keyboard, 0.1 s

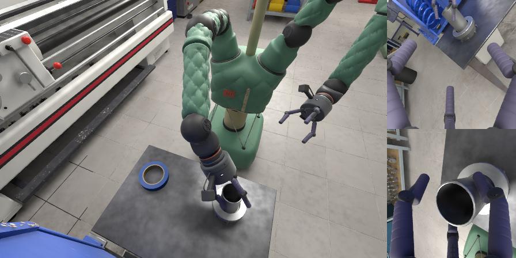R 112 533 175, 47 75 -47, -88 34 -33, 70. L 336 486 389, -74 20 -65, -60 26 76, 102. Camera 661, -2 77 63, 100 2 0

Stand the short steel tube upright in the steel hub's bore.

R> f2 w1 q2 x15
